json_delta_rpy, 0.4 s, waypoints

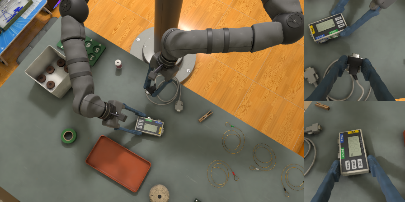R 697 -9 23, 3 71 -71, 100 -4 0, 59. L 558 16 87, 41 -24 -88, -57 -82 -3, 31. Camera 826 69 989, -24 -5 -97, -19 98 0

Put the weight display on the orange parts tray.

{"right": {"position": {"x": -4.9, "y": -12.8, "z": 36.7}, "rotation": {"roll": -2.3, "pitch": -0.9, "yaw": 3.8}, "grip": 0.40}, "left": {"position": {"x": -1.7, "y": 0.5, "z": 2.6}, "rotation": {"roll": -0.7, "pitch": -1.5, "yaw": -3.3}, "grip": 0.17}}
